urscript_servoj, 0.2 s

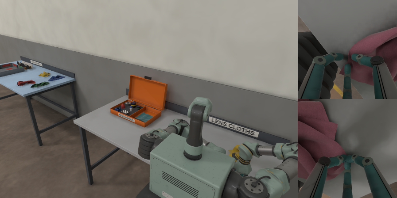R joints 96 27 -122 104 -113 70 -53, 475 -136 14, 3 0 -100, 35 -94 1, 0, tips 0 -9 144, 4 1 142, -6 4 143. L joints 75 10 -99 118 -141 106 77, 327 -12 13, -1 3 -100, 100 3 -1, 25, tips 0 20 144, 18 -10 144, -17 -10 144. Torso joints 369. Base. Camera -547 -220 966, 72 54 -43, 60 -80 1
servoj([1.6756, 0.4714, -2.1376, 1.8140, -1.9782, 1.2222, -0.9244]) # right
rq_move(255) # right
set_thumb([0.000, -0.009, 0.144]) # right
set_index([0.004, 0.001, 0.142]) # right
set_middle([-0.006, 0.004, 0.143]) # right
servoj([1.3151, 0.1811, -1.7311, 2.0614, -2.4615, 1.8575, 1.3450]) # left
rq_move(211) # left
set_thumb([0.000, 0.020, 0.144]) # left
set_index([0.018, -0.010, 0.144]) # left
set_middle([-0.017, -0.010, 0.144]) # left
set_torso([0.369])
set_base([0.000, 0.000, 0.0000])

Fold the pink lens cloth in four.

servoj([1.6738, 0.4710, -2.1377, 1.8113, -1.9776, 1.2212, -0.9259]) # right
set_thumb([0.000, 0.002, 0.139]) # right
set_index([-0.008, -0.005, 0.134]) # right
set_middle([0.008, -0.005, 0.134]) # right
servoj([1.3122, 0.1812, -1.7321, 2.0562, -2.4604, 1.8544, 1.3415]) # left
rq_move(180) # left
set_thumb([0.000, 0.029, 0.147]) # left
set_index([0.024, -0.014, 0.146]) # left
set_middle([-0.025, -0.015, 0.147]) # left
set_base([0.000, 0.000, -0.0001])
